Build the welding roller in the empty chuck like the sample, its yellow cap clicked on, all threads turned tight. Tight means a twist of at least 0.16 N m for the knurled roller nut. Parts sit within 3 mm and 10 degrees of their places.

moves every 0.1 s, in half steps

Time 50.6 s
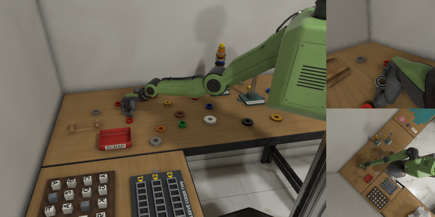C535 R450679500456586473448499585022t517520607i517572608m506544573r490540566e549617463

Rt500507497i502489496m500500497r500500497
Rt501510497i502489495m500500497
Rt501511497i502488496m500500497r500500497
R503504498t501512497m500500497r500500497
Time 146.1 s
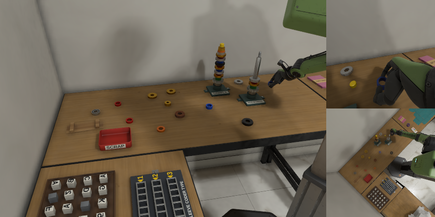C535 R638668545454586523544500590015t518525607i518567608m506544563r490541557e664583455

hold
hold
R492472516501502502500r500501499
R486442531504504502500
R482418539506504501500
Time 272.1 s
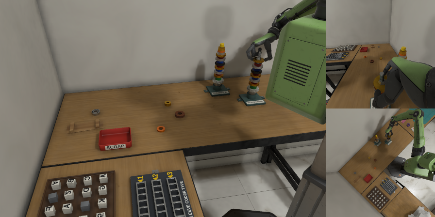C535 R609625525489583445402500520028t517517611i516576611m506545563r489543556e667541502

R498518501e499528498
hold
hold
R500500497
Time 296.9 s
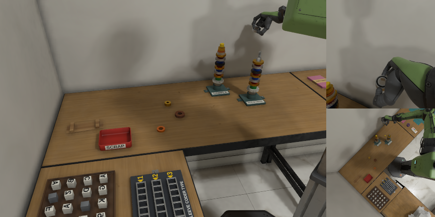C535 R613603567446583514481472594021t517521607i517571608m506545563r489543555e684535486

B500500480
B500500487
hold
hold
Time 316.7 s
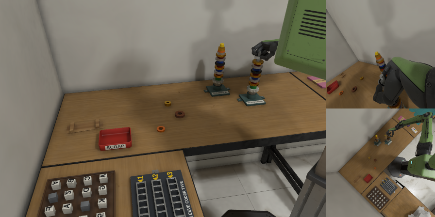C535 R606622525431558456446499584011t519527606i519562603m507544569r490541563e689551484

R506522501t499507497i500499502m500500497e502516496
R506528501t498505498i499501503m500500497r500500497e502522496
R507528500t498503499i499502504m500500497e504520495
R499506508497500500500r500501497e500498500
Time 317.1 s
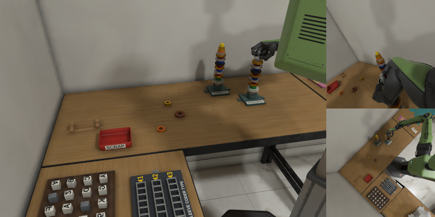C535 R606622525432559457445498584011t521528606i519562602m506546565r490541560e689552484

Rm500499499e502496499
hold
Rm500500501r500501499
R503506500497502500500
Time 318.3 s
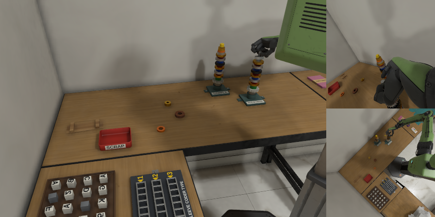C535 R606618526431558456445499584012t517528607i517566608m506543574r490540566e689547484

hold
hold
R503498498500498500500
R506498495497496500500t500498500i500501500
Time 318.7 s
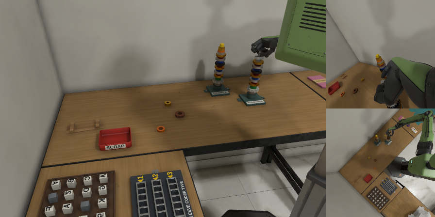C535 R606618526431558456445499584012t517528607i517566608m506543574r490540566e689547484

R506500495497496500500
R502500496i500501500
hold
hold
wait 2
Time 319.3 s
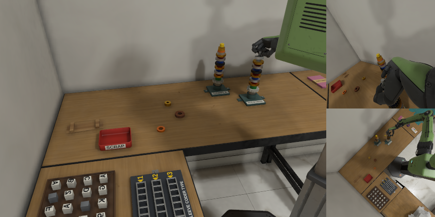C535 R607618525432557453443500582015t517526607i517568608m506543574r490540566e689546485

R500510500e500510500
R500526500e500526500
R500536500e500536500
R498532501e500534500
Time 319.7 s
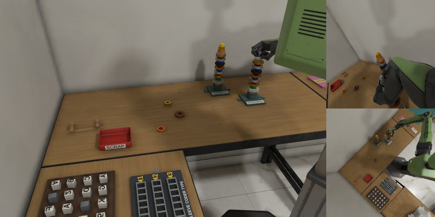C535 R607621525432557453443500582015t518525607i518567606m507543572r490540566e689550485

R503528500t499501499e502522499
R506524501
Rt498502499i498503504m499500505
R500506510498500501500t497502499i497504505m499500506
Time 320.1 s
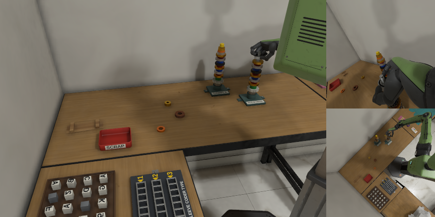C535 R606622526433559454442498582015t519524607i519566604m507543570r490540566e688551486

R500506510i497505506
Ri497505505m499501506
R503508500497502500500t496502498i498506505
R503510500t496503498i498507505m500501506
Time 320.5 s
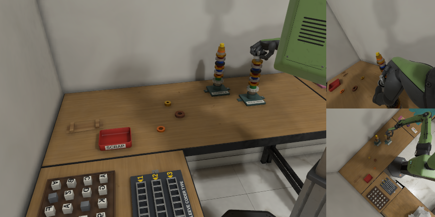C535 R606622526433559455442497581015t518524607i517566607m506543573r490540566e688551486

R502506503m500502506
R504496502i497507504e500490497
R503484500t496503497i497508504e502478496
R500478500i499502500e502474499
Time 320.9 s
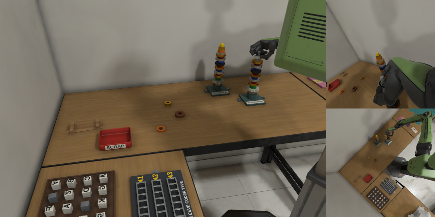C535 R606620527433559454443498582019t516525607i516573611m506544578r490540566e688549486

R501482502t498503497i501497497m500500499
Ri501495497
Rt502500501m500500498
Rm500500498
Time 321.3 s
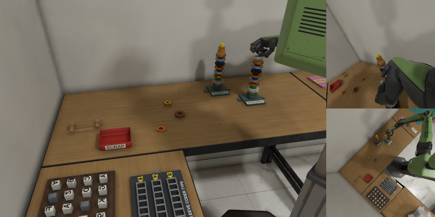C535 R606618527433559454442499582015t515527605i517570608m506544577r490540566e688547486

Rt502498501m500499498
Rt501499501
R501498494498498501500
R504498489496494501500
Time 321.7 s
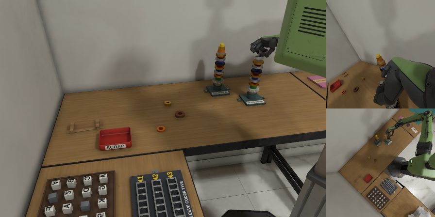C535 R606618527433558453442499581016t517525606i517569608m506543575r490540566e688547486

R508500487496494501500t500499500
R504500492497496500500
hold
hold
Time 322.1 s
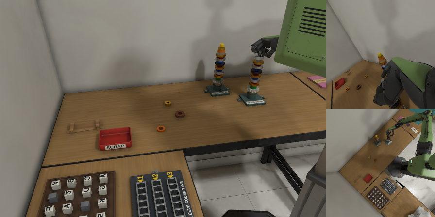C535 R607618525435557450439501579017t517525606i517569608m506543575r490540566e688546487

hold
R500504500
R500516500e502514499
R500530500e502528499
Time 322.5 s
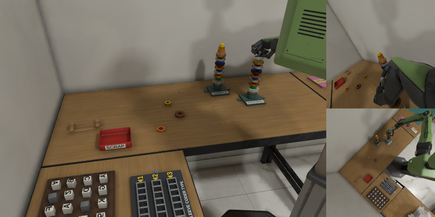C535 R607620525435557450439501579017t517525606i517569608m506543575r490540566e688547487

R500536500e500536500
R500530500e500530500
Ri499502502
Rm500501504
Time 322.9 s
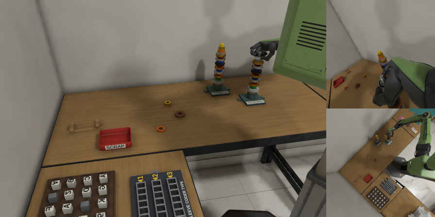C535 R606622525436558450438499579017t518523607i518567604m506543570r490540566e687551488

R507524500i498504504
Rt499502499i498504505
R500504507500500500500t498501499i497506506
Rm499501506
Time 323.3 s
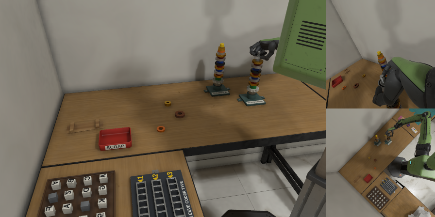C535 R606622526437560452438498578018t518523607i517568607m506544572r490540566e687551488

R501508504i497507505m499501506
Ri498507505m499500506
Rt497502499i497507505m500500507
Ri497507504
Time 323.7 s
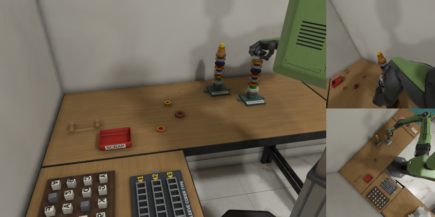C535 R606622526436560451438498578021t518523607i516574611m506543573r490540566e687551488

R503506500i500499499
R502496499i501496497e502492496
R502484499t497503498i501496497m499501507e502482496
R500476497t498504498e500476497
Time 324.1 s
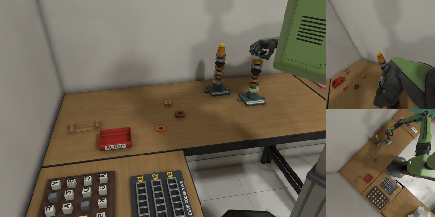C535 R606620527436559451438499579020t515522606i517571608m506543579r490540566e687549488

R500478497t499505498i500499499m500501499e502482499
R500490497t500504499m500501496
Rt502500501
Rt502498501m500500498
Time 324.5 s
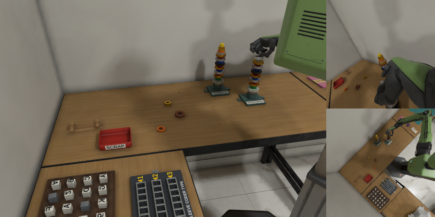C535 R606618526436559451438499579017t515526605i517571608m506544576r490540566e687546488

Rm500499498
hold
hold
R505500494496496501500
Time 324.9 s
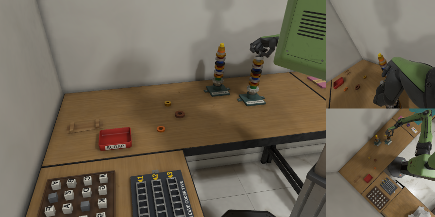C535 R606618526436558450438499578018t516524606i517571608m506543574r490540566e687546488

R507500490494494502500
R505500494t501506499i501494498m500500499r500500499
Rt500502500i500499500m501500500r500500501
Rt501508498i501492497m500500499r500500499
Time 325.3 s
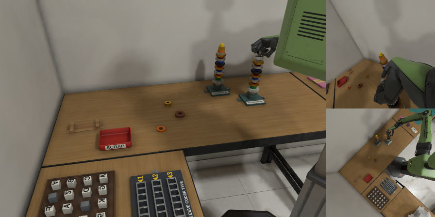C535 R607618525437557447436500577013t517527606i517568607m506543574r490540566e687546488

Rt500498501i500500501m500500501r500500501
Rt501504499i501494498m500500499r500500498
Rt500497501i499503501m500500501r500500501
Rt500498501
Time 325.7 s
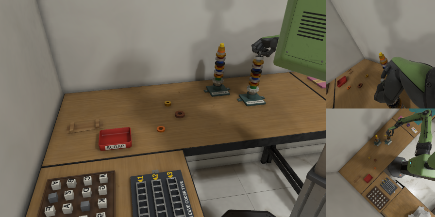C535 R607618525437557447436500577010t517529606i518565606m506543574r490540566e687546488

Ri499504502r500500501
R500502497
R500512497t500499500e500508500
R500526500e498524501
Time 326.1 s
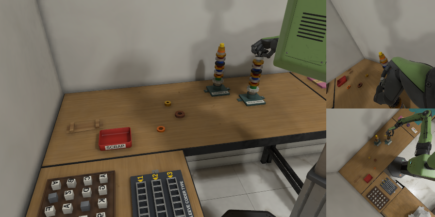C535 R607620525437557447436500577014t517526607i517568608m506543574r490540566e687547488

R498534501e498534501
R500532503e498532501
R503528500e500520500
R499504508500500500500t498501499i499502503e500500500
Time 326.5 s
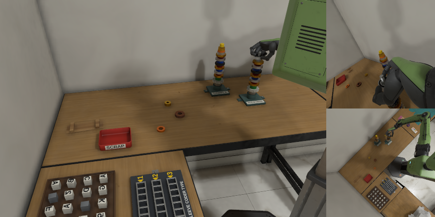C535 R606622525437558448435499576015t519524607i518566605m507543570r490540566e686552489

R500506510i498503504e502500499
Rt497501499i499503503m500501504
Rt497502499i499504504m500501505
Ri498505504
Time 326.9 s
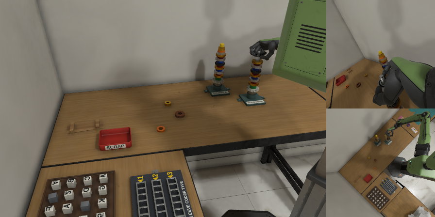C535 R606622526437558448435498576016t518524607i518567607m507543572r490540566e686551489

Rt497502498m499501505
R504508502t497502498i498505503
R503500500m499501505e502494496
R503486500t497503498i498506503e503480498
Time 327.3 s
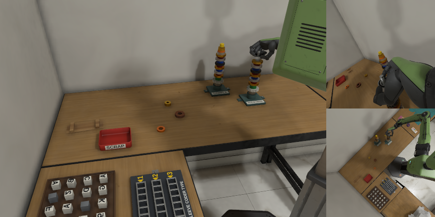C535 R606621526437558448436498576017t517525607i517570609m506544575r490540566e686551489

R502478499m500501504e502472499
R500478500i500499499m501500500e500478500
Ri501497498m500500498
Rt502500500i501496498m500499497
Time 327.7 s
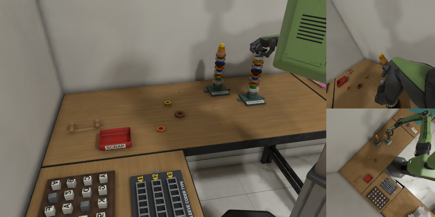C535 R606618526437557448435499576015t515527605i517571609m506544577r490540566e686547489

R500500500t502499501
Rt502498501
hold
R502500496500498500500
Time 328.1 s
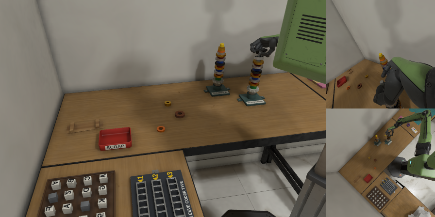C535 R606618526437557447435499576015t517525606i517569608m506543575r490540566e686547489

R506498491499494498500
R506498491499494498500t500502500i500498499
R504500495499496498500t500508498i501492497m500500498r500500498
Rt500503499i500497499m500500499r500500499
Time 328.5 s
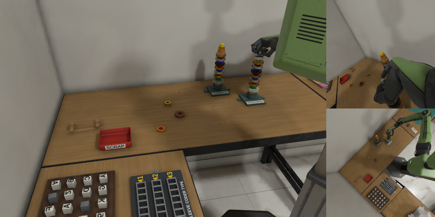C535 R608618525440557445433500574009t517529605i518564606m506543573r490540565e686546489

Rt501509497i501492497m500500498r500500498
Rt500497502i499503502m500501501r500500501
Rt500497502
hold
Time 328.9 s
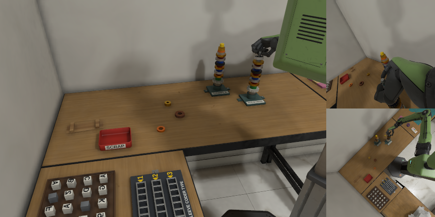C535 R608618525440557445433500574010t517530606i518565607m506544574r490540565e686546489

Rm500500501
hold
R505498506
R516496518500502500500
R526496528500504500500
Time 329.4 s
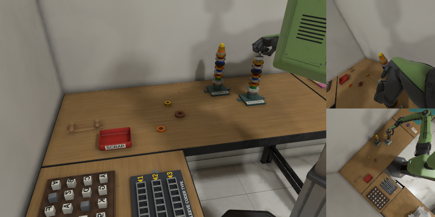C535 R610617527439557445433500575012t517528606i517566608m506544574r490540566e686546489

R534496532500504500500
R533496530500506500500
R525498524
R515498514
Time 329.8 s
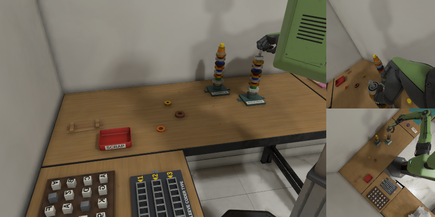C535 R616617533437557447436500577012t517528606i517566608m506544574r490540566e686546489

hold
R501500502500500500500
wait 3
R499496498
R499486498e502488499
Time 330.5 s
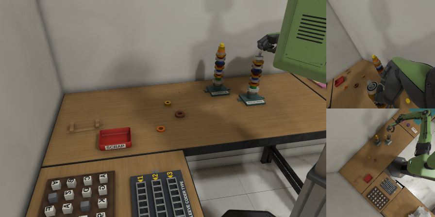C535 R617617533437557447436500577012t517528606i517566608m506544574r490540566e686546489

R500470500e502470499
R500454500e500458500
R499444498e498452501
R499444498e498452501
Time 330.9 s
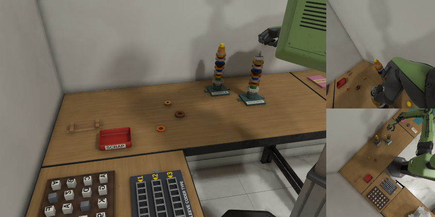C535 R616608534437557447436500576012t517528606i517566608m506544574r490540566e686538489

R500448497e500454500
R500452497502502499500e500456500
R500452497e500456500
R502452496e500456500
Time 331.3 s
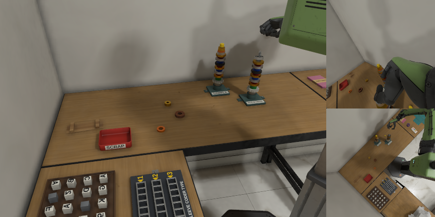C535 R616597534437557447435500576012t517528606i517566608m506544574r490540566e686528489

R502454496e502458499
R500464497e502460496
R500478497e502474496
hold
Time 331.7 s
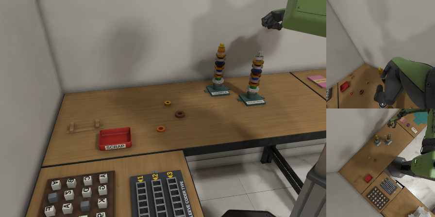C535 R616590533437558448436500577012t517528606i517566608m506544574r490540566e686519489

hold
hold
hold
hold
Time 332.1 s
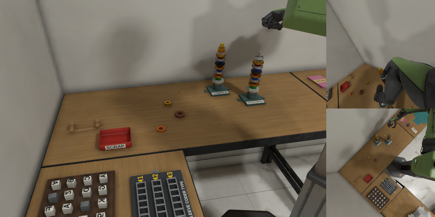C535 R617590533437558448436500577012t517528606i517566608m506544574r490540566e686520489

Rt500499501i500501502
Rt501493508i499509510m499501511
Rt501479517i501523517m499510532
Rt499468516i505533514m499538547
Rt499469508i504526505m501559537
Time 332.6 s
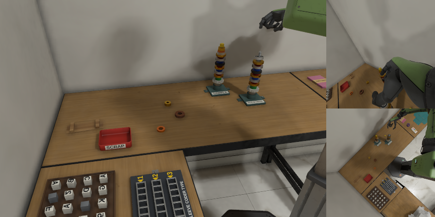C535 R617590533437558448436500577049t518508623i518591626m505554608r490540566e686520489

Rt498481500i505514499m501546518
Rt498491498m501529502
Ri503505499
hold
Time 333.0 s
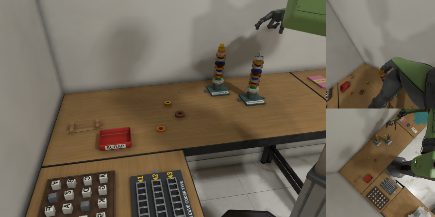C535 R617590533437558448436500577096t515488623i523605625m506604625r490540566e686520489

R498502501500502500500t500508501i501495501m500495500
R488512507507510500500t500511501i500488500m500487500
R475526514516518498500t500514501i500490500
R470534520519526496500t500512500i500494499m500488500
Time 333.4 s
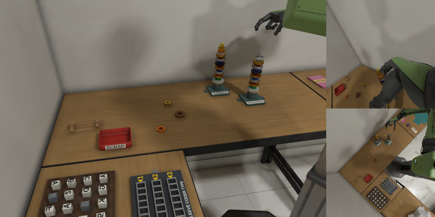C535 R614593535434561455441496581080t515499624i523593626m506595625r490540566e687522487

R470536523520530493500t500513500i500491499m500488500
R472534523521532492500t500513500i500489500m500488500
R475532524522532489500t500513500i500489500m500488500
R477526522519534488500t500511500i500488500m500488500
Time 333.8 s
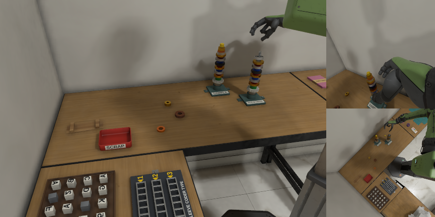C535 R608600541431570480460486591052t515514624i524582626m506580625r490540566e689531482

R476522518519534488500t500509500i500488500m500488500
R478518514518534487500t500509500i500488500m500488500
R480514510514534485500t500509500i500489500m500495500
R483510508511534484500t500505500i500494500m500495500
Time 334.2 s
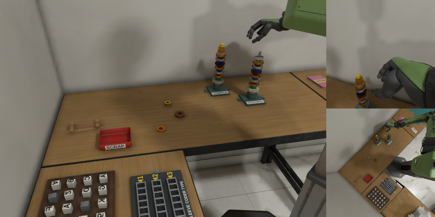C535 R604605545437577506482478596026t515526625i524567626m506567625r490540566e689542476

R486506505508534484500t500504500i500496500m500497500
R491504502506534481500t500504499i500497499m500497499
R493504498503534480500t501517495i499490497m500492497r500500498
R496504488499532478500t500504499i500497499m500498499r499500500
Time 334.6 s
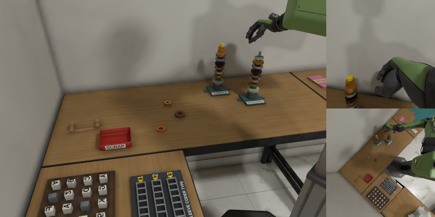C535 R602606546451584523503475597013t515534623i523561624m506562624r490540565e685555470

R497502480493530478500t501511497i499495499m500495499r500500498
R497498470489528478500t499492503i501505502m500503502r500500501
R497498462486524481500
R499498456482522479500
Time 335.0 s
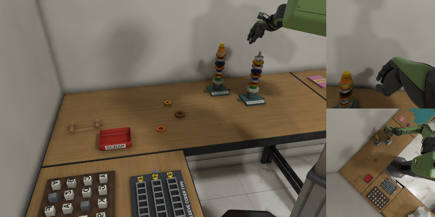C535 R602606542467591526518479596009t515537623i523560625m506560624r490540565e676568465

R503500455479522478500
R510504457476522478500m500501500
R518508464475520476500
R522510473476516478500
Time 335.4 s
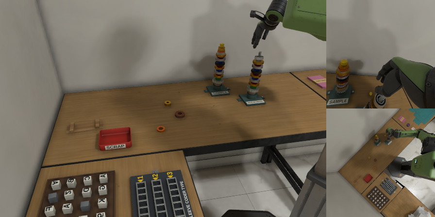C535 R605607531487598513532492595017t515531625i524563626m506563625r490540566e666577463

R523510478480514480500
R520508483484510485500
R513506490489508488500
R506504495
